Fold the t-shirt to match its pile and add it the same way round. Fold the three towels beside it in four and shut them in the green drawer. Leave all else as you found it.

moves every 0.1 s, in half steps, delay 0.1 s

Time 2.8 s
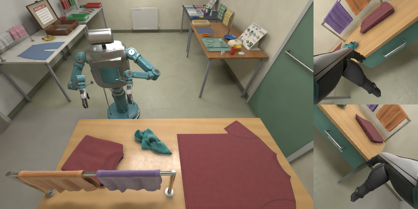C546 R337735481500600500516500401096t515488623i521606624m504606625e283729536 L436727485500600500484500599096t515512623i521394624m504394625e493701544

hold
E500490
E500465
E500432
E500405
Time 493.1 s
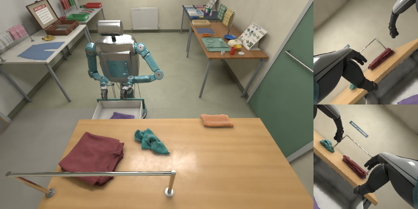C546 R379727487514567427512425434077t515501625i522593626m504593626e318727589 L421727487487567427512575566077t515499625i521407625m504407626e503704545

R500500500
hold
B500503500
B501508500
B501513500
B501517500
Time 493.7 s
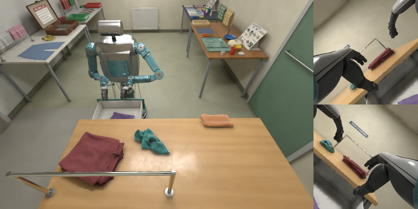C546 R381727487514567427511425434078t515500625i522593626m504593626e322727589 L423727487487567427512574566078t515500625i521407625m504407626e506704545

B501522500
B502527500
B502532500
B503536499
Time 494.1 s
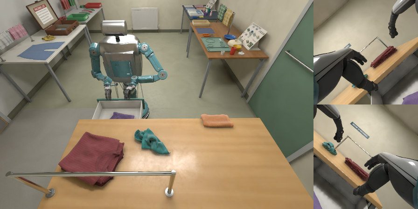C546 R390727486514567427511425434078t515500625i522593626m504593626e329727589 L432727486487567427512574566078t515500625i521407625m504407626e514704545

B503540499
B503545500
B503549500
B504552500
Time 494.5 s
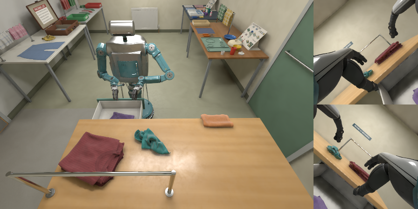C546 R407727485514567427511425434078t515500625i522593626m504593626e347727588 L449727485487567427512574566078t515500625i521407625m504407626e532704544

B504555499
B504558499
B504562500
B504564500
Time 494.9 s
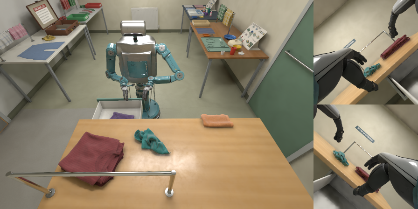C546 R435727484513567427511425434078t515500625i522593626m504593626e379727586 L477727483487567427512574566078t515500625i521407625m504407626e563704541

B504566499
B505568499
B505570500
B505571500
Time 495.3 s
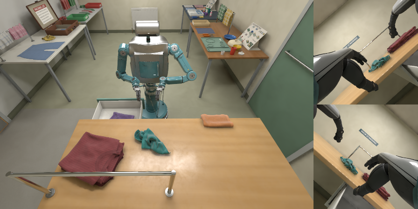C546 R461727482513567427511425434078t515500625i522593626m504593626e402727585 L503727482487567427512574566078t515500625i521407625m504407626e586704540

B505572499
B505572499
B505572500
B505572500
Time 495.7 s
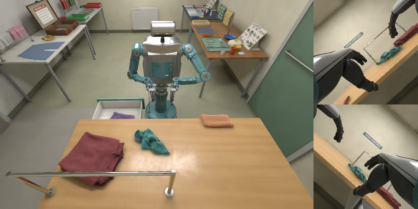C546 R494727480513567427511425434078t515500625i522593626m504593626e434727583 L536727480487567427512574566078t515500625i521407625m504407626e618704538

B505572499
B505571499
B505569499
B504568500
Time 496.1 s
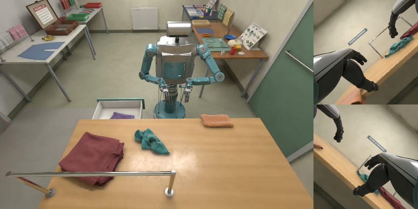C546 R526727478513567427511425434078t515500625i522593626m504593626e466727581 L568727478486567427512574566078t515500625i521407625m504407626e650704535

B504566500
B504564499
B505561499
B504558500
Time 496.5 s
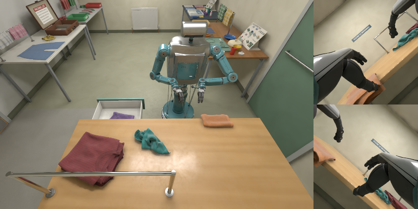C546 R559727476513567426511425434078t515500625i522593626m504593626e503727578 L601727475486567427512574566078t515500625i521407625m504407626e687704533

B504555500
B504552499
B503548499
B503544500
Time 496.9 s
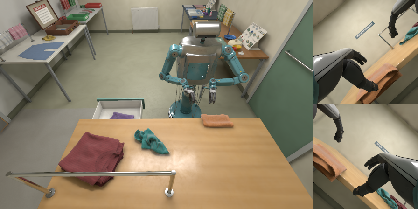C546 R583727474513567426511425434078t515500625i522593626m504593626e526727577 L625727474486567427512574566078t515500625i521407625m504407626e710704531

B503540500
B502536500
B502531500
B502526500
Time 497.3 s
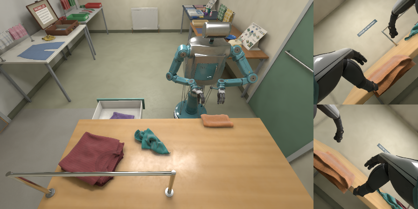C546 R598727473513567427511425434078t515500625i522593626m504593626e539727576 L641727472486567427512574566078t515500625i521407625m504407626e723704530

B502521500
B501517500
B500512500
B500507500
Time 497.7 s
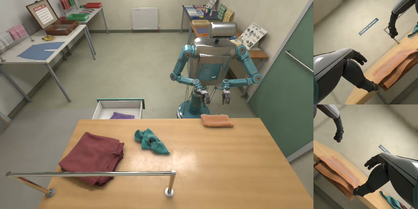C546 R609727472513567426511425434078t515500625i522593626m504593626e550727575 L651727472486567427512574566078t515500625i521407625m504407626e734704529

hold
hold
hold
hold
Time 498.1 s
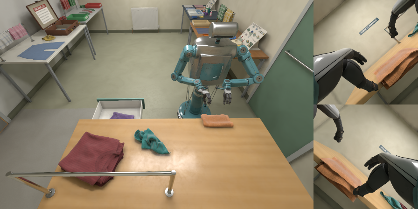C546 R610727472513567426511425434078t515500625i522593626m504593626e551727575 L652727472486567427513574566078t515500625i521407625m504407626e735704529

R498506496496500500500t500499500i500502500 L496508496496500500500t500501500i500499500m500499500
R496514492492500498500t500498500m501503500 L490516494492500502500t500502500i500497500m500497500
R494522488490500498500 L484522492490500502500t500502500
R494528486486500498500t500497500i500503500m500504500 L480528488486498502500t500503500i500497500m500497500
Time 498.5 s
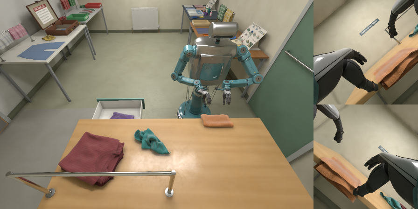C546 R609729471513564424510423437081t515499625i522595626m504595626e553727577 L651729471486564424512577563081t515501625i521405625m504405626e732706530

R492534482484500498500 L478534484484498504500t500503500i500497500m500497500
R494540482484500498500t500496500i499504500m500504500e532504512 L480538482482498504500t500503500i500497500m500497500
R494544482484498498500e502502486 L482540482482498502500t500503500i500497500m500497500
R494544480482498496500t500496500i500503500m500504500e470500458 L482544482482500502500t500503500i500497500m500497500
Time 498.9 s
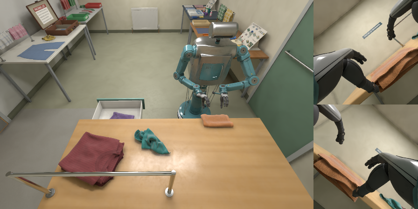C546 R608735468514556418509417445088t515496625i521599626m504598626e558728581 L647735468486555418509583554088t515504624i521402625m504402626e726710530

R494546482480500496500m500503499 L484548482482500504500t500503500i500497500m500497500
R494546482478500496500t500496499i500503499m500504499 L488550482480500504500t500503500m500497500
R494542480480500496500i500503499 L490544482480500504500t501503499i500498499m500496499
R496534476482498496500m500502500 L492534478482500502500
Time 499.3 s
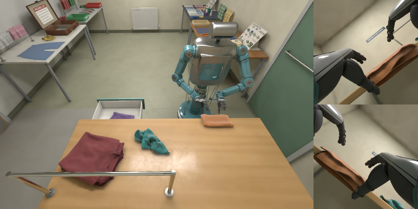C546 R607745463515543411508410458095t515492624i521601626m504602625e552728569 L643745463485542411507591542095t515508624i522398625m504399626e717715530

R498522470488498498500 L496522468490500502500t500501500m500498500
R500510462 L500512460
R500504454 L500504454500500500500e482490476
R500502450 L500502452
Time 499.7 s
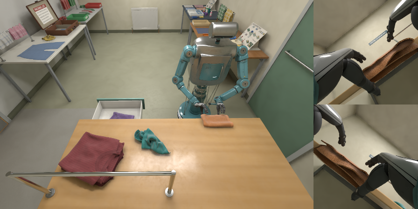C546 R606750455517534407507406467096t515490624i521602625m504604625e554727556 L642750455484534407505594533096t515510624i522397624m504395625e708717527

R500502454 L502502454
R502500462 L502500460
R502498470 L500496470
R500498478 L500496478
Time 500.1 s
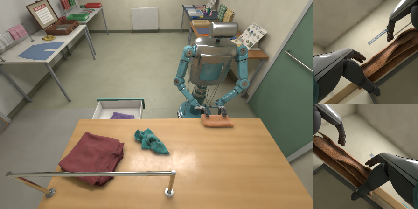C546 R607750447517534407507406467096t515490624i521602625m504604625e556727550 L642750447484534407506594533096t515510624i522396624m504396625e705715524

R500498488 L500498488
hold
hold
hold
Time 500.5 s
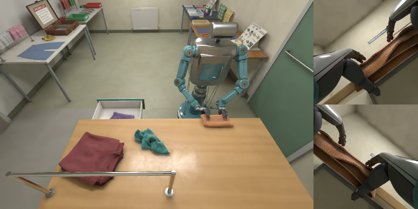C546 R607750444517534408506406466096t515490624i521602625m504604625e557726548 L642750444484534407506594534096t515510624i522396624m504396625e704715523

hold
hold
R498500500
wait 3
R500500496 L500502494
R500500490 L500502490
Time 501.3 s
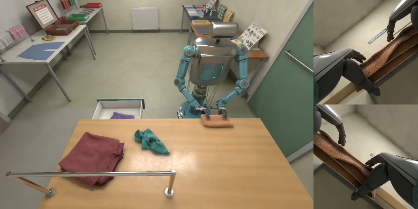C546 R606750444517534408506406466096t515490624i521602625m504604625e557726548 L642750444484534407506594534096t515510624i522396624m504396625e704715523

R500500486 L500500486
R500500486t501502500i500500499m500498500 L500500486t500498501i500501501m500502500
R500498492 L500498492
R500496498500500498500t500505501i500499500m500497500 L500496498t500495501i500505501
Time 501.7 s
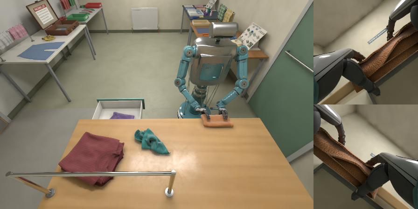C546 R606750441517534408506406466095t515492624i521600626m504603625e558726546 L642750441484534407506594534096t515509624i522396625m504397625e702714522

R500494504i500500499m500496500 L500492504t500498501i499503501
R500494510t500505500i500501499m500495500 L500492510t500495501i499504501m500501500
R498494516t500504500m500495500 L502496514t500499500i500501500m500502500
R498498518t500504500i500501498m500495500 L500498518t500497500i500503500m500507500
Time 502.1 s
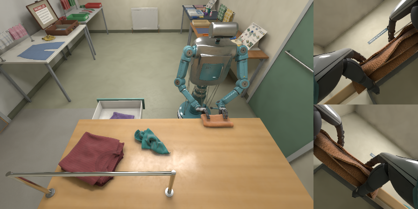C546 R606748443517534408506406466085t515497624i521595627m504598625e556726548 L642749443484534407506594534091t515505625i521401626m504398625e704714523

R500498516t500504500i500497498m500495500 L500498518i500502499m500505500
R500498514t500505501i500504499m500499500 L500498516t500496500i500505499m500506500
R500498512t500502500i500504499m500498500e502504518 L500498512t500493499i500508499m500505500
R498496510t500504500i500498499m500495500e502504516 L500498510t500493499i500505500m500507500
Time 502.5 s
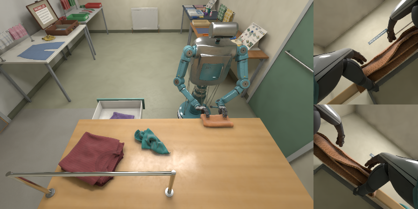C546 R606748446517534408506406466080t515501625i521599626m504594625e556727551 L642748446484534407506594534079t515500625i521407625m504405625e706715524

R500496508i500490499e498502510 L500498508t500491499i500505500
R500496506t500506499i500490499m500493500e496500506 L502496506t500496500i500506500m500507500
R500496504t500504500i500489500m500495500 L502496504t500496500i500505500
R500496504t500506500i500493500m500493500 L500496504t500496500i500505500m500507500
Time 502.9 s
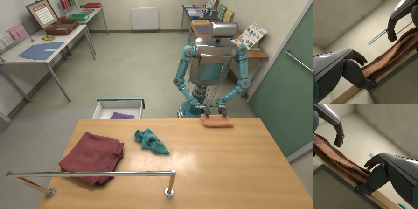C546 R606747448517534408506406466065t515506624i521587625m504587625e555727553 L643747448484534407506594534065t515493624i521414625m504413625e708715525

R498498504t500505500i500494500 L500498504i500505500
R498498504t500507500i500495500m500493500 L500496502t500494500i500505500m500507500
Rt500509500i500495500 L500496502i500505500
R500498502t500504500i500495500m500495500 L500496502t500496500i500505500m500505500
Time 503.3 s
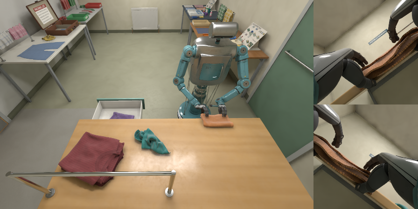C546 R606747448517534408506406466051t515513624i521579625m504580625e555727553 L643746448484534407506594534053t515488624i521420625m504420625e708715525

Rt500504500i500496500m500495500 Lt500496500i500505500m500505500
Rt500501500i500499500m500499500 Lt500496500
Rt500506500i500496500m500498500 Lt500496500i500504500m500504500
R500498500t500501500i500498500m500498500 Lt500496500
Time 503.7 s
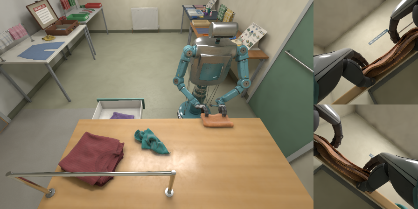C546 R606746448517534408506406466044t515517624i521576625m504576625e555727554 L643746449484534407506594534044t515483624i521425625m504425625e709715525

Rt500502500m500499500 Lt500498500i500501500
Rt500510498i500494499m500496499 Lt500493499i500505499m500503499
Rt500502500i500499500m500499500 Lt500499500i500501500m500501500
Rt500508499i500495500m500497500 Lt500494499i500504499m500502499
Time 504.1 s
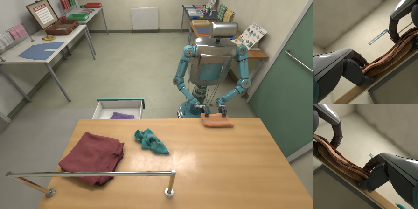C546 R606746448517534408506406466033t516524624i521571625m504573625e555727554 L643746449484534407506594534035t515478624i521429625m504428625e708715525

Rt500496501i500502501m500500501 Lt500501500i500498500m500499500
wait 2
Li500499501
Rt500498500i500502500m500501500 Lt500503500i500498500m500498500
R500498502i500502500m500502500 L500498502i500498500
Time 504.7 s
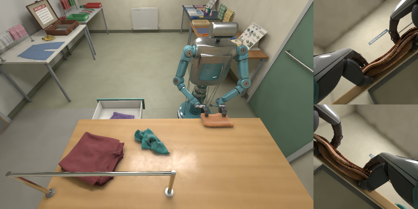C546 R606746448517534408506406466038t515520625i521573626m504573626e555727554 L643746449484534407506594534038t515480624i521427625m504427625e708715525

R500498504 L500496504i500497500m500497500
R500496508t500496500i500504500m500504500 L502496508t500504500i500496500m500496500
R500494510500502502500t500499500i500501500m500501500 L500494510t500502500i500497500m500497500
R502494512t500497500i500503500m500502500 L500494512t500502500
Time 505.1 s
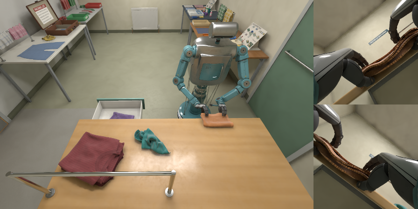C546 R606745450517534407506406466043t515518624i521576626m504576626e554727555 L643746450484534407506594534045t515483624i521423625m504423625e709715525

R502496514t500499500i500501500 L500494514i501500500
R500494514 L500494514i500501500m500501500
R498492512t500502500i500498500m500499500 L500494512t500498500i500502500m500502500
R500492506m500498500 L500494508t500496500m500501500
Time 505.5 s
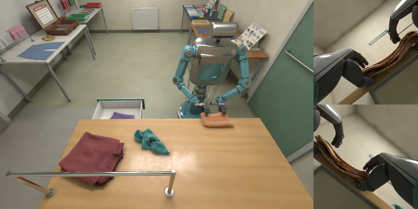C546 R606744453516534407506406466046t515516624i521577626m504577626e554727558 L643744453484534407506594534046t515484624i521423625m504423625e711715526

R500494502 L500494504t500499500m500501500
Lt500496500i500502500m500501500
Lt500500501i500501500
Lt500497500i500502500
